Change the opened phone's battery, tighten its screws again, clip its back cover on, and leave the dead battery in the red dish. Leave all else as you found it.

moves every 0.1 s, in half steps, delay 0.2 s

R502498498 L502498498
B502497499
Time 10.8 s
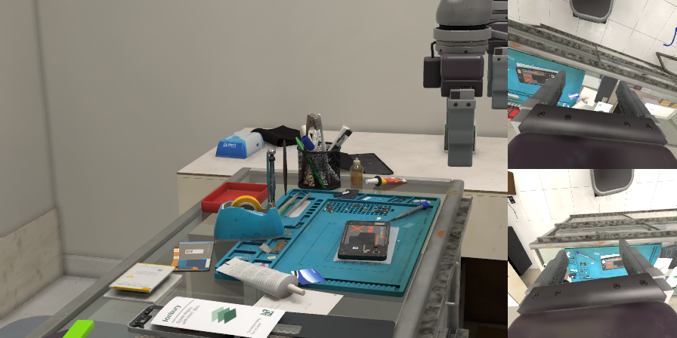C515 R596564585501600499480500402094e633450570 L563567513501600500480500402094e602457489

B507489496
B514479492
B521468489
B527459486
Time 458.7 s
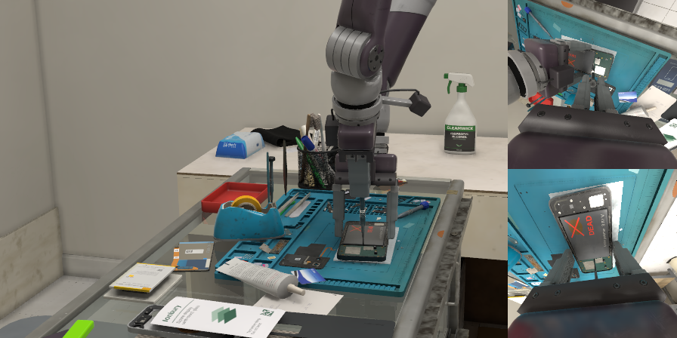C515 R541615571495597476598500480072e582503599 L537591556508594533481534408014e556471536

R504502502 L504500504
hold
L504502504
L501500506
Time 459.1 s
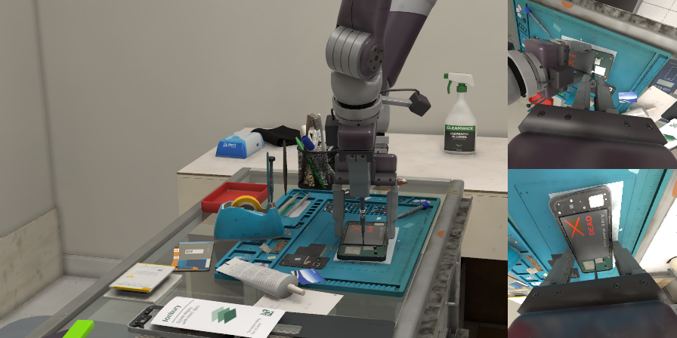C515 R541615571495597476598500480072e582503599 L538591557508594533481534408014e556471536

L503500506
hold
L504502504
hold
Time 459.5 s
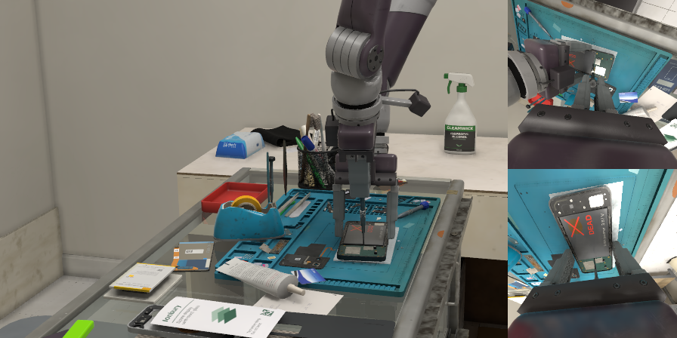C515 R541615571495597476598500480072e582503599 L538591557508594533481534408014e556471537

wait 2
L503500506
L503500508
L503498508
L503496506
R502502500
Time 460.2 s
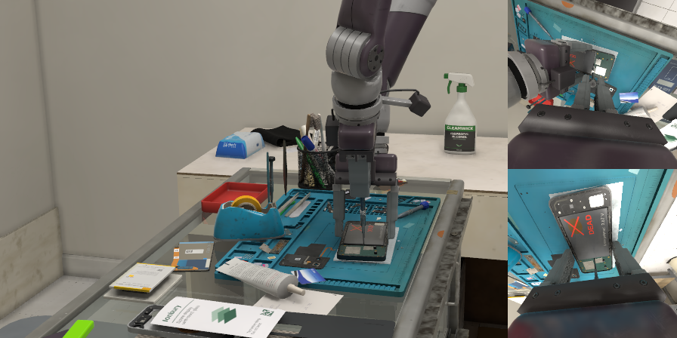C515 R541615571496597476598500480072e582503599 L538591558508594532481533408014e556471537

L504494504
hold
L502492504
L502492504
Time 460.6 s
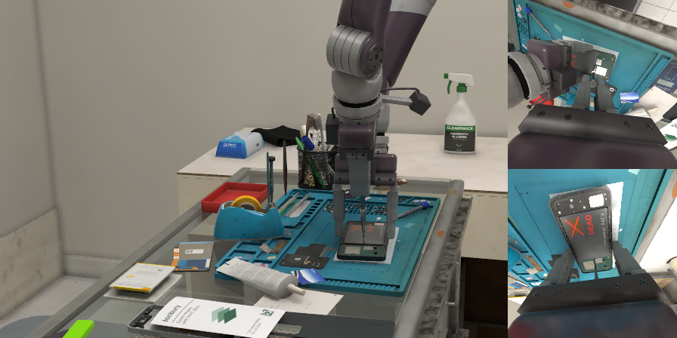C515 R541615571496597476598500480072e582503599 L538590558508594532481533408014e557471538

hold
L502494502
L502494502
L502494502
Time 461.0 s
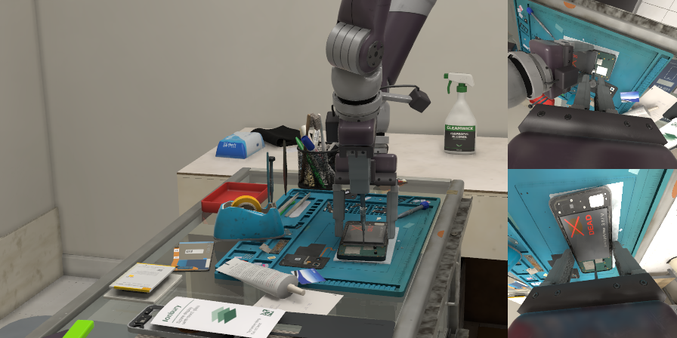C515 R541615571496597477598500480072e582503599 L538590558508594532481533408014e557470538

L504494504
hold
hold
L502498502
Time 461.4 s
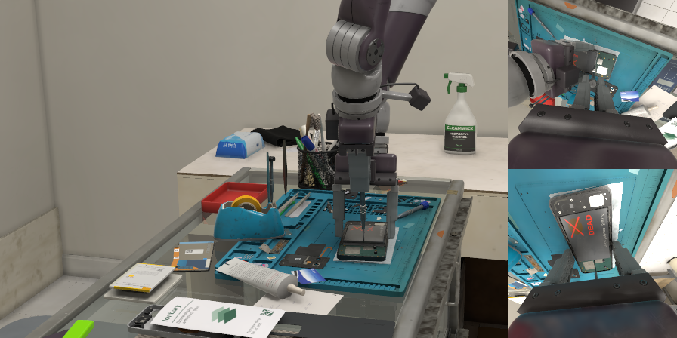C515 R541615571496597477598500480072e582503599 L538589558508594532481533408014e558469538

R502502500500500502483
hold
R504500500
hold
hold
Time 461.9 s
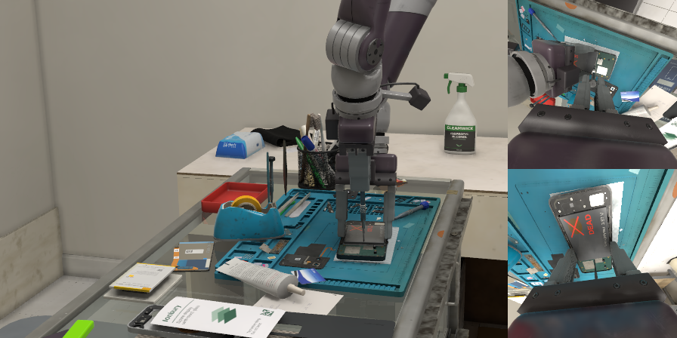C515 R541615571495597477598500480062e582503599 L538589559508594533481534408014e557470537

hold
hold
hold
hold
hold
